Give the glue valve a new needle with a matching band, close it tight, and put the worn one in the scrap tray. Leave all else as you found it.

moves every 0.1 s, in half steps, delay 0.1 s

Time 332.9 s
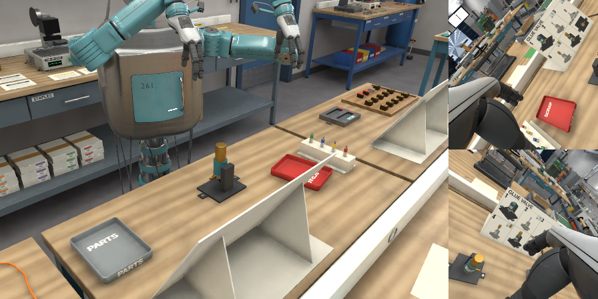C529 R479578502500600500541500409096t515488623i521606624m504606625e410570511 L552583550500600500459500591096t515512623i521394624m504394625e564590614

hold
B502500506
B507501521
B514502539
B518502550
B518502552
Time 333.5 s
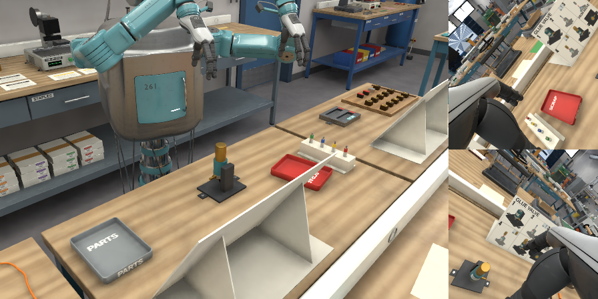C529 R494578503500600500550500413096t515488623i521606624m504606625e424570505 L562583559500600500450500587096t515512623i521394624m504394625e566590624

B515502544
B510501528
hold
hold
hold
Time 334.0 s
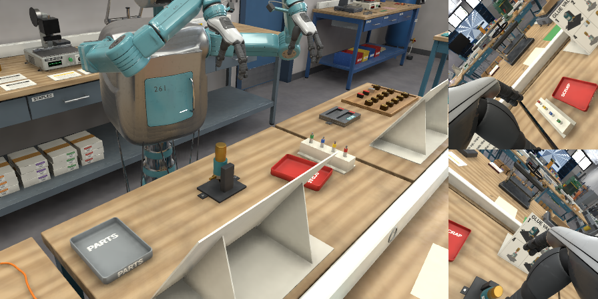C529 R506578506500600500558500418096t515488623i521606624m504606625e437570501 L569583567500600500442500582096t515512623i521394624m504394625e568590632

hold
hold
hold
hold
hold
hold
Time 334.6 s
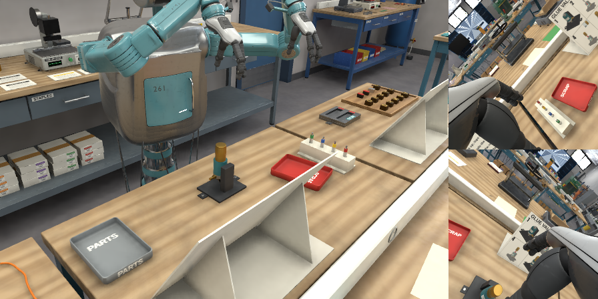C529 R506578506500600500558500418096t515488623i521606624m504606625e436570501 L568583567500600500442500582096t515512623i521394624m504394625e567590632

hold
Ri501500500
Rm501500500
Ri502500500m502500500
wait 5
R498522493500510500500t500504501i501493501m500496500e492504493
R497546482500524500500t500509501i501487501m500490500e488504490
R494576471500540500500t500511501i500486501m500488500e479504486
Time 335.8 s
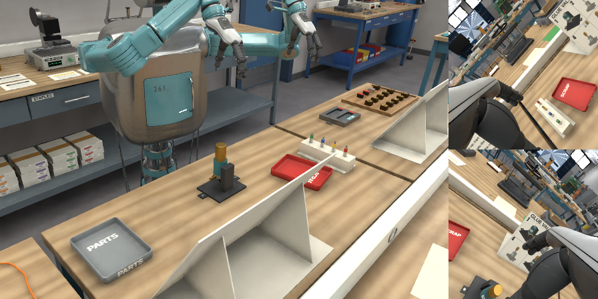C529 R506580505500600500555500417096t515489623i523604625m506606625e435570501 L568583567500600500442500582096t515512623i521394624m504394625e567590632

R490598462500550500500t500513500i500488500m500488500e481494488
R488612457500558500500t500512500i500489500m500488500e482494490
R488618455500562500500t500512500i500496500m500488500e496496499
R490614457500560500500t500506500i500496500m501495500e507500504
R491600460500552500500t500501500i500500499e514500508 Le500500500
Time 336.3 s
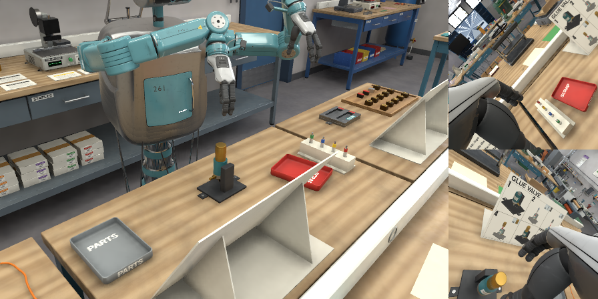C529 R503606495500600500512500401064t515507624i524585626m506587625e432570498 L568583567500600500442500582096t515512623i521394624m504394625e567590632

R492574471500540500500t500510499i500493499m500496499e514506508
R495544482499526498500t500502500i500498500m500498500
R498526493498512499500t500510499i500495500m500495499
R501508496500504500500t500497500i500502500m500500501
Ri500502500
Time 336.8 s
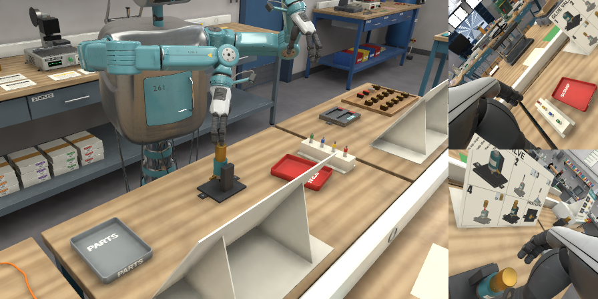C529 R502623489500600500481500402052t515514624i524581625m506582625e435572500 L568583568500600500442500582096t515512623i521394624m504394625e567589632

hold
hold
R500500500
R500508500t500506500i500495500m500494499
R500520500
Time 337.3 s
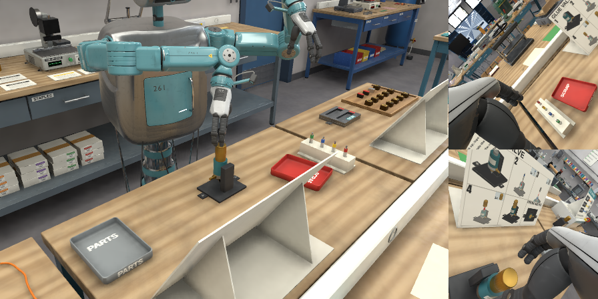C529 R502623489500600500480500402055t515512624i524582625m506582626e435572500 L568583567500600500442500582096t515512623i521394624m504394625e567589632

R500530500i500495500
R500536500t500504500i500495500m500496500
R500534500t500510499i500495500m500495499
R500530500t500500501i500499500m500499500
R500520500t500507499i500496499m500496499
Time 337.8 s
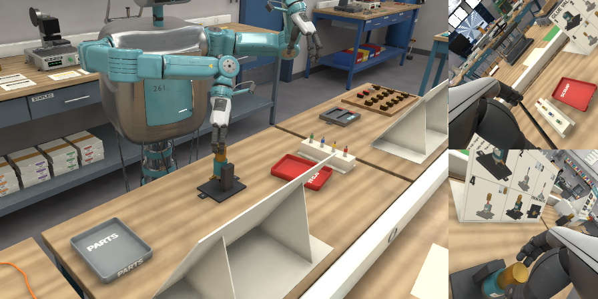C529 R502631489500600500480500402037t515522624i524574625m506574624e435576499 L568583567500600500442500582096t515512623i521394624m504394625e567590632

Rt500497500i500501500m500501501
R500502500t500498500
Ri500502501
hold
Rt500504500i500495500m500495500
Rt500505500
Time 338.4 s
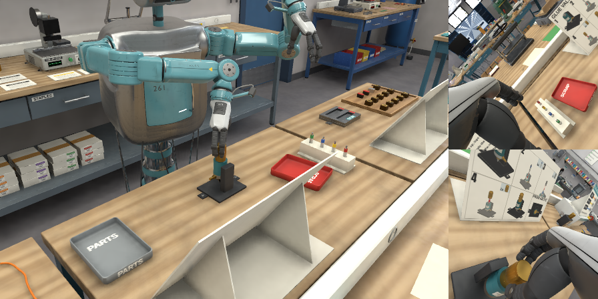C529 R502633489500600500480500402040t515520624i524575626m506574625e435578499 L568583567500600500442500582096t515512623i521394624m504394625e567589632

Rt500505500i500494500m500495500
Rt500504500i500495500m500495500
Rt500504500i500495500m500495500
Rt500499500i500495500m500495500
Rt500506499i499497499m500497499
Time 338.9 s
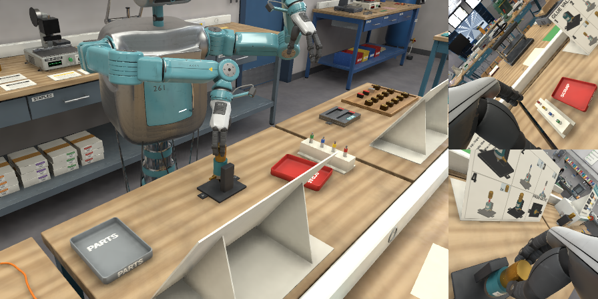C529 R502633489500600500480500402027t515524625i524567626m506567626e435578499 L568583567500600500442500582096t515512623i521394624m504394625e567590632

Rt502522494i498490497m499491496
Rt504536486i498484494m499485492
Rt505538483i498482493m499483491
R500500500500490500500t505538483i497480493m500481492
R500498500500470500500
R501498498500446500500
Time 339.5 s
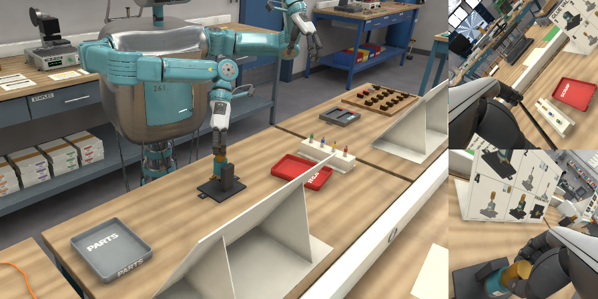C529 R502633489500600500486500401023t515528624i524565625m507566625e435578499 L568583567500600500442500582096t515512623i521394624m504394625e567590632

R501500498500424500500e437490467
R502500499501406498500
R506500500502394499500t496537483m499484492e415502464
R508498502501398498500
R505498504501414498500t492537484m499486493
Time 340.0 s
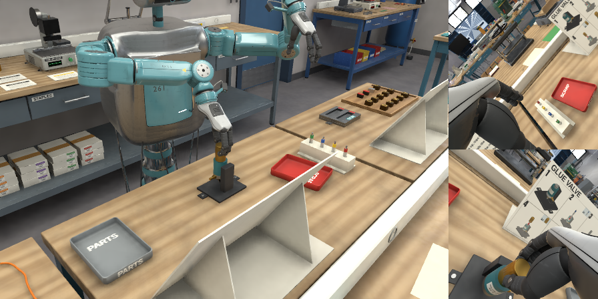C529 R501633488499600500558500419022t524528624i523566625m506563625e418577490 L568583567500600500443500582096t515512623i521394624m504394625e567590632

R503498503501442498500
R502500501500472500500m500483492
hold
hold
hold
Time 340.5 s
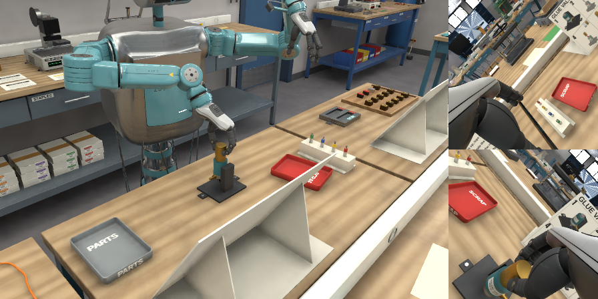C529 R502633489500600499583500444023t516527624i523565625m506565625e409579488 L568583568500600500442500582096t515512623i521394624m504394625e567590632

R501500498502502501500t499520494i499490497m500491496
Rt501500500i499500500m500499500
Rt500499500i500501500m500501500
R499498502t500499500i499502500m500502500
R492492506t500499500i500502500m500502500e492488500
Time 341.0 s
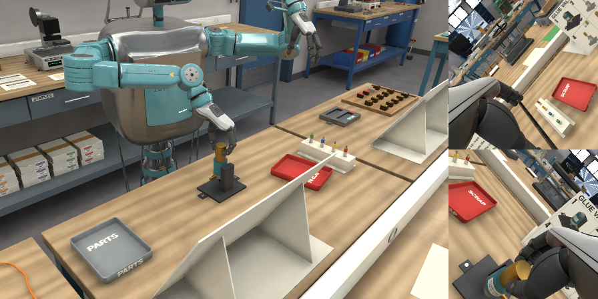C529 R502633488500600500582500443027t516524625i523567625m506566625e410579488 L568583567500600500442500582096t515512623i521394624m504394625e567590632

R486486511i500502500m500502500
R490486518t500493499i500507499m500507499
R496490526t499494500i500506499m500506499
R501494538500498500500t499496500i500505499m500503498
R501496544
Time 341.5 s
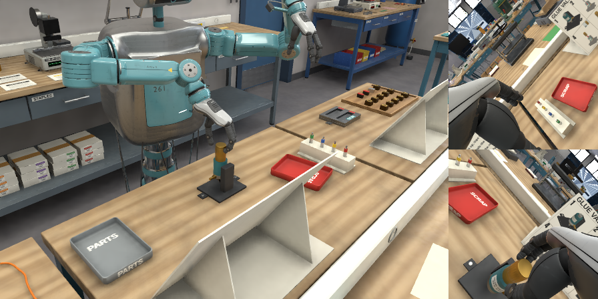C529 R500631492500600500582500443044t516519624i524577625m506581626e409577488 L568583567500600500442500582096t515512623i521394624m504394625e568590632

R492498541i500498500m500493498
R479500529500500500500i500496500m500491498
R467500511m500489498
R460500494m499489498
R459500475m499492499e456498493
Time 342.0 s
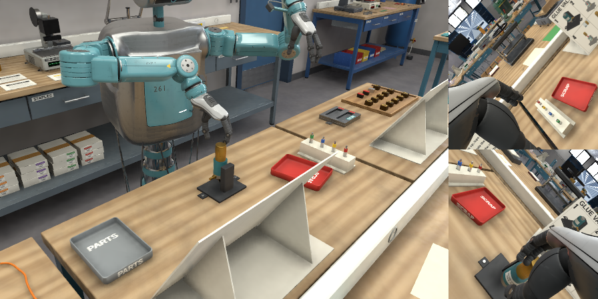C529 R496630500500600500583500445042t515519624i524575625m508576625e408576488 L568583568500600500442500582096t515512623i521394624m504394625e568590632

R462502460e454496495
R473506450m498501501
R487508452m499504502
R502508457m499504501
R517506465i500507502m500504501
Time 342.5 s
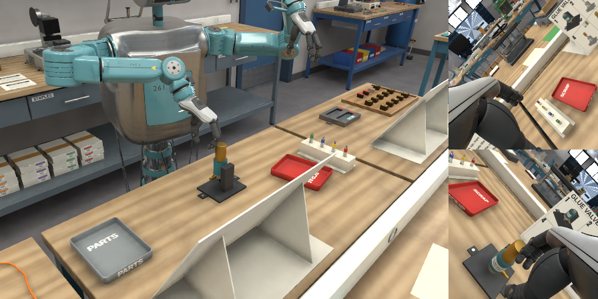C529 R490630490501600500583499444035t515519624i524568624m506571624e398576487 L568583568500600500442500582096t515512623i521394624m504394625e567590632

R528504481i500510502m501503501
R537504501i501511502
R540502520
R539502537i502505501
R530500546i502499500
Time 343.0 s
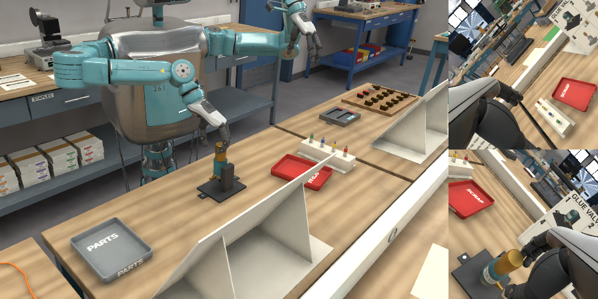C529 R497630488500600500582500443044t515519624i523581626m507574625e404577487 L568583567500600500442500582096t515512623i521394624m504394625e567590632

R517500549i501496500
R502500549i500496499m500495499e513490504
R488502540i500496499m500491498
R474502524m500489498
R465500506i500498500m500489498
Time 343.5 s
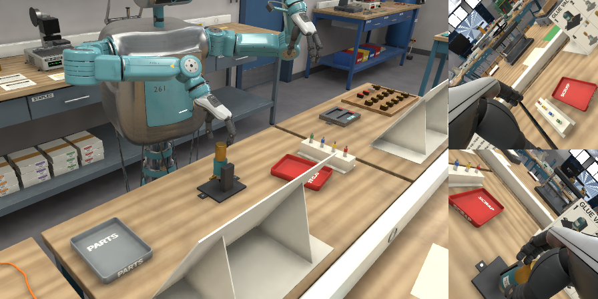C529 R499630499500600500583500444044t515519624i524576625m507579626e410575488 L569583568500600500442500582096t515512623i521394624m504394625e568590632

R460500488m499491498
R459502471
R464504454
R475508449m498502501
R491510453m498504502
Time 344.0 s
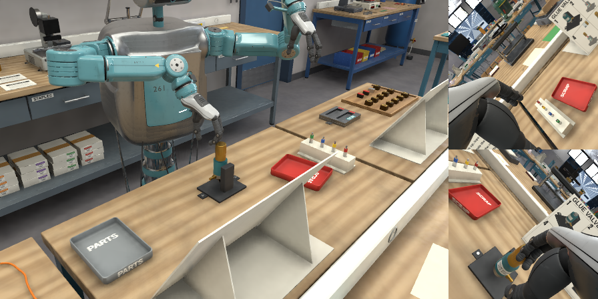C529 R490629494501600499583499445036t515519624i524572625m507568623e400576487 L568583568500600500443500582096t515512623i521394624m504394625e568590632

R506506458i499505501m500505502e498502499
R521506471i500508501m501505501e514494502
R532504484i500510501e530500503
R540502506i501510501e541502504
R541502523i502509501e540496506
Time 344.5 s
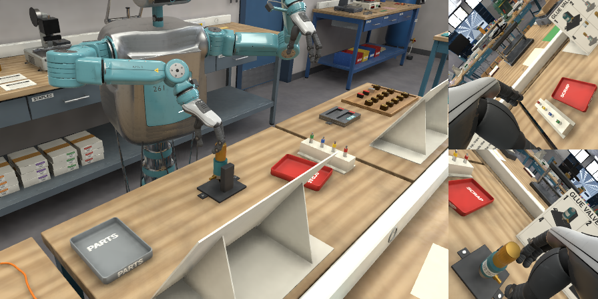C529 R493630486500600500582500443039t515519624i522572625m507574625e400576487 L568583567500600500442500582096t515512623i521394624m504394625e567590632

R538500540i502506500
R527500550i502500500
R512500550i501497500m500499500
R501502546i500495500m500493499
R483502535m500490499
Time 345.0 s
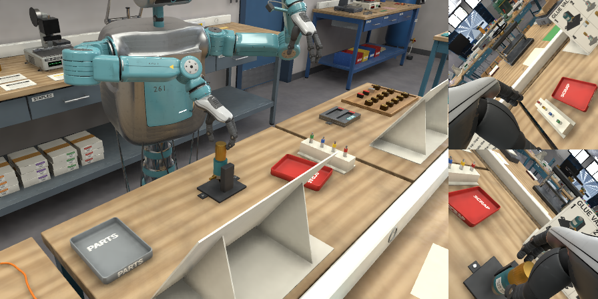C529 R501630496500600500583500444047t515519624i524579626m507582626e409575488 L569583567500600500442500582096t515512623i521394624m504394625e568590632

R471500521i499496500m500489498
R462500501m499489498
R459500484m499492498
R462502468
R467506455
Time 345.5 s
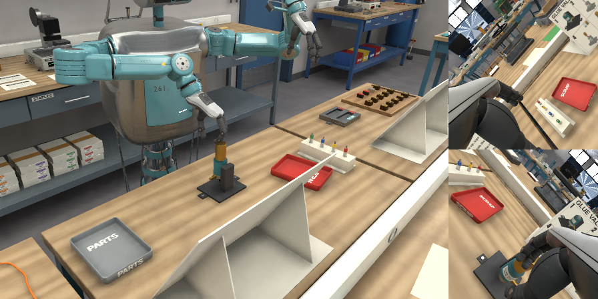C529 R493629498501600499583499445037t515519624i523574626m507568624e404575487 L568583568500600500442500582096t515512623i521394624m504394625e567590632

R481508453m499503501
R493508452m499504501
R509506461i500506500m500505501e502496501
R524504474i501508501
R535502494i501509501
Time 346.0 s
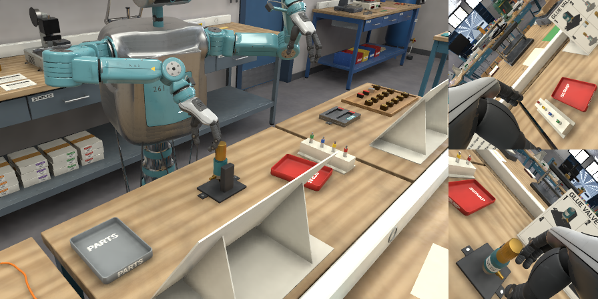C529 R491629487500600500583500444036t515519624i523568625m506573625e398576486 L568583567500600500442500582096t515512623i521394624m504394625e567590632

R541502510i502509501
R541502529i502508500
R537500544
R523500549i502498500
R510500551i500496500
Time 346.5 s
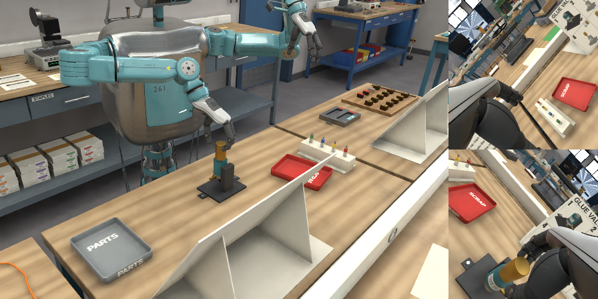C529 R500629491500600500582500443045t515519624i524580625m506579626e407576488 L569583567500600500442500582096t515512623i521394624m504394625e568590632

R495500546i500495500m501493499
R480500534i499496500m500490499
R469500514m500489498
R462502495m499491498
R461502478i500499500m499494499e458496494
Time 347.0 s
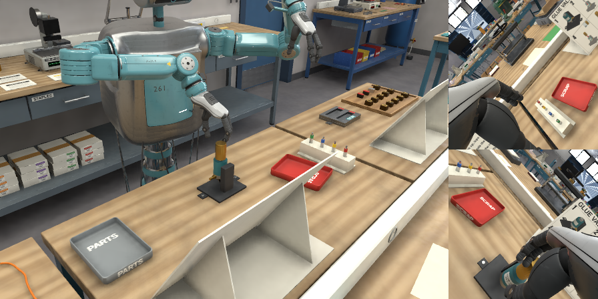C529 R497629500500600500583500444040t515519624i524575625m508574625e408575488 L568583568500600500442500582096t515512623i521394624m504394625e568590632

R463502464m498497499
R471506452m498501501
R483508451m499504501
R499508456m499504501
R512506466i499504500m500504501
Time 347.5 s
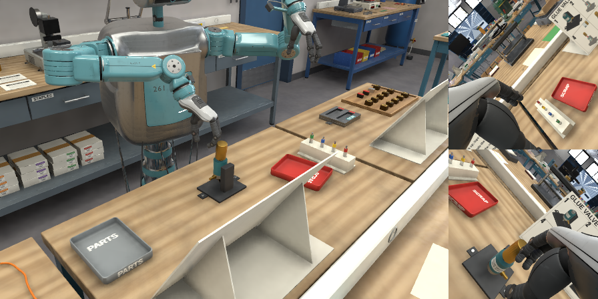C529 R490628490501600499583499444037t515519624i524571625m506570625e398575487 L568583567500600500442500582096t515512623i521394624m504394625e567590632

R527504481i500505500m501503501
R535500496
R538498513
R536500525m500501500
R533510516
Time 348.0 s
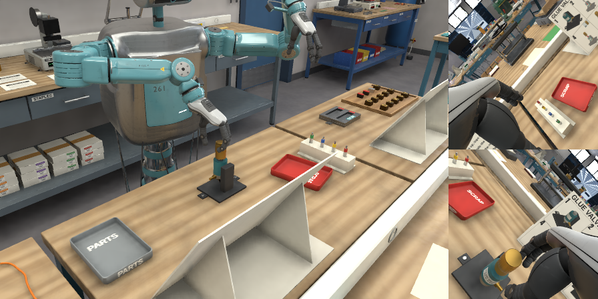C529 R497629488500600500583500444042t515519624i523578625m507574626e404576487 L568583567500600500442500582096t515512623i521394624m504394625e568590632

R526518497i500497500e522502504
R513516491
R506504495
Ri500499500
R500500500
Rt500503500i500498500m500497500
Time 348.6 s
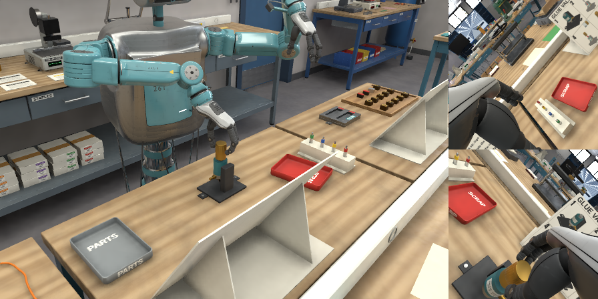C529 R502631489500600500583500444040t515519624i524574625m507575626e410577488 L568583567500600500442500582096t515512623i521394624m504394625e567590632

Rt500505500i500495500m500495500
Rt500505500m500495500
Rt500505500i500496500m500494500
Rt500504500i500496500m500494500
Rt500505500i500496500m500494500
Rt500499500i500496500m500499500
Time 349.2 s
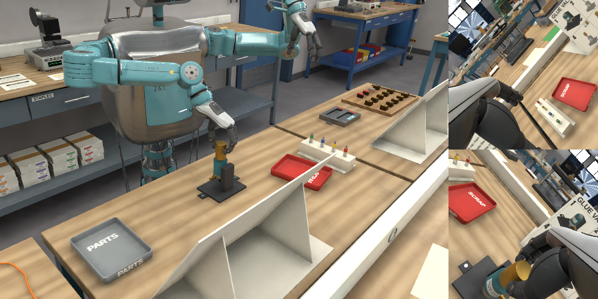C529 R502632489500600500583500444029t515525625i524569625m506567626e409577488 L568583567500600500442500582096t515512623i521394624m504394625e567590632

Ri500495500m500500499
Rt500506498i500499499m500496498
Rt501515497i499497499m500492498
R500500500500496500500t501518496i499496499m500492498
R500500500500476500500i499495499
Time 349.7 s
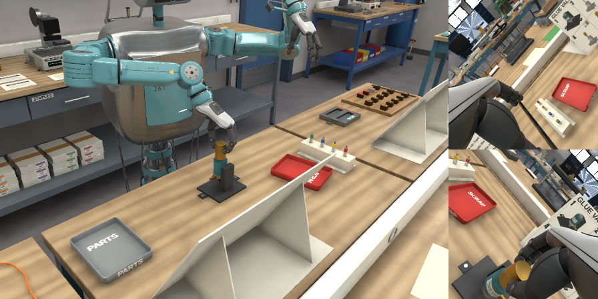C529 R502632489500600500583500444026t515525624i524566625m507566625e409577488 L568583567500600500442500582096t515512623i521394624m504394625e567590632

R500500500500454500500t501515496i499494498m499491496
R500500500500438500500i499493498
R500500500501430498500t501516496
R500500500501432498500t501518495i499492498m500490497
R501498498500442500500t501520494m500490496
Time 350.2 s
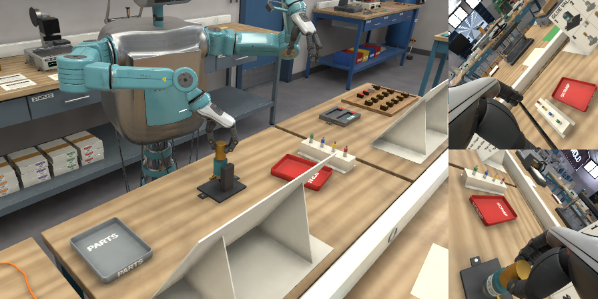C529 R502632489500600500598500483024t515527624i524566625m506566625e405580487 L568583567500600500442500582096t515512623i521394624m504394625e567590632

R500494500500466500500
R502488501500486500500i499492498
R500490500
hold
R500498500
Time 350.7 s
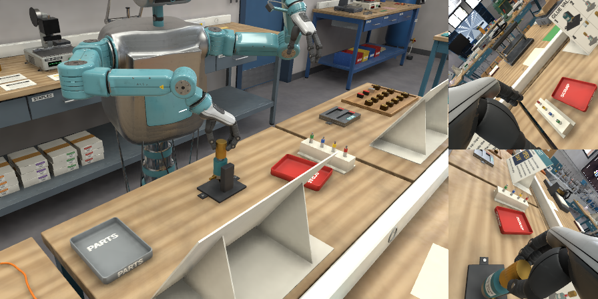C529 R502630488500600500599500510024t515527624i524566625m506566625e406583487 L568583567500600500442500582096t515512623i521394624m504394625e567589632

hold
R500494500500502500500
R500476500500506500500
R500458500500508500500e499470502
R498442499500510500500
R495440496500514500500
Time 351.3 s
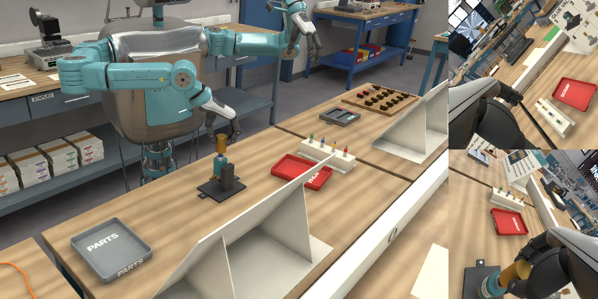C529 R502624488500600500600500506024t515527624i524566625m506566625e406580487 L568583567500600500442500582096t515512623i521394624m504394625e567590632

R480452477500516500500
R459472455500516500500
R438490429500518500500
R421502414500520500500e428506495
R413508405500522500500e425506499
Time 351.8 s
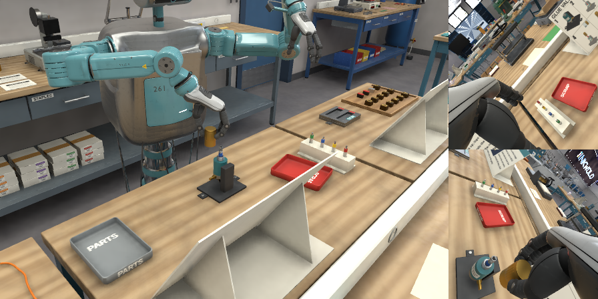C529 R492616477500600500600500491024t515527624i524566625m506566625e398576487 L568583567500600500442500582096t515512623i521394624m504394625e568590632

R414508404500522500500e435506502
R414508404499522502500
R414508404499522502500
R414510404500522500500
R416512404500522500500
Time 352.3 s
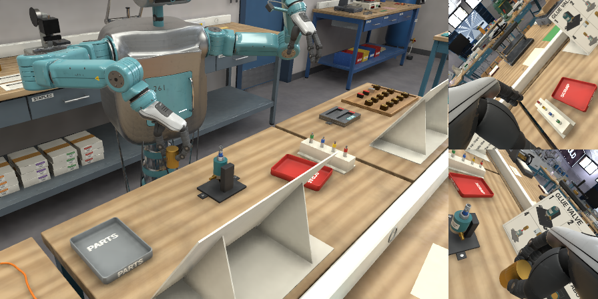C529 R468619452500600500596500471024t515527624i524566625m506566625e382579487 L568583567500600500442500582096t515512623i521394624m504394625e567590632

R417524409499522502500e474510503
R420540412499522502500e480514503
R427558416498522499500t502519494i498491497e482526503
R433574424498520499500e489530503
R440580434499518502500
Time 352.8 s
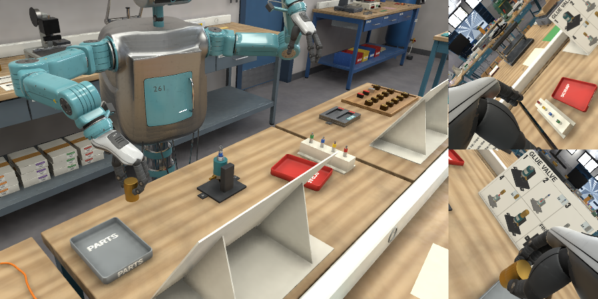C529 R447629428500600500588500453024t515527624i524566625m506566625e375584488 L568583567500600500442500582096t515512623i521394624m504394625e567590632

R450572443499516502500
R466554461498512499500
R478534477498508499500
R489514488
R497504495
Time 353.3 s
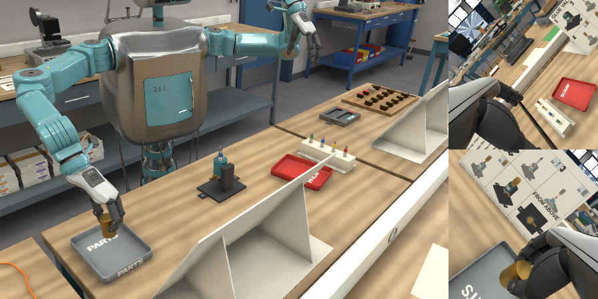C529 R437644417500600500582500443024t515527624i523566625m506566625e376591487 L568583567500600500442500582096t515512623i521394624m504394625e568590632

hold
hold
R501518502
R501538502
R499550502
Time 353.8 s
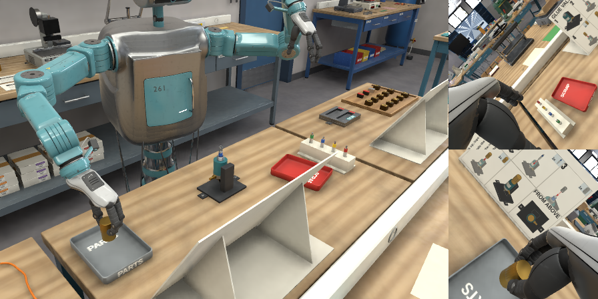C529 R437647417500600500582500443024t515527624i523566625m506566625e376592487 L568583567500600500442500582096t515512623i521394624m504394625e568590632

R500548500
R500538500
R500524500
R500510500
hold
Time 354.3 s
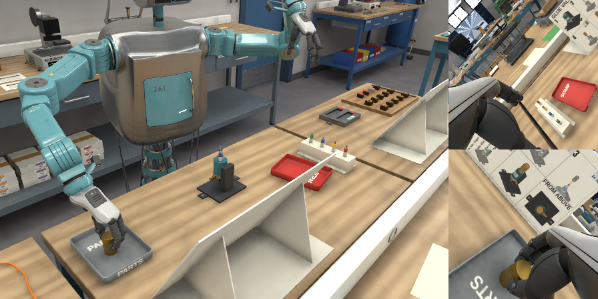C529 R437657417500600500582500443024t515527624i523566625m506566625e378597487 L568583567500600500442500582096t515512623i521394624m504394625e568590632

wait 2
Li499500500m500507500
Li497500500m500533494
Li495500500m501556473
Li495500500m502552457
Lm503529460
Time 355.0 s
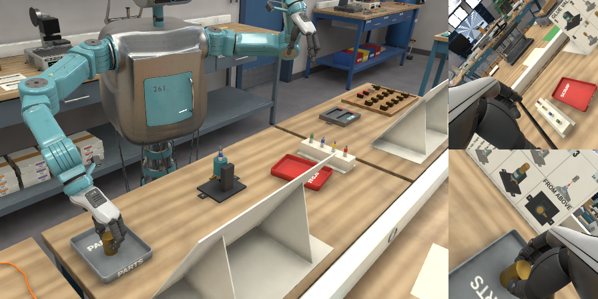C529 R437657417500600500582500443024t515527624i523566625m506566625e378597488 L568583567500600500442500582080t515512623i517395624m504439611e567590632

Lm502509477
Lm500503491
Lm500501494
hold
Rt501518495i499492498m500491497
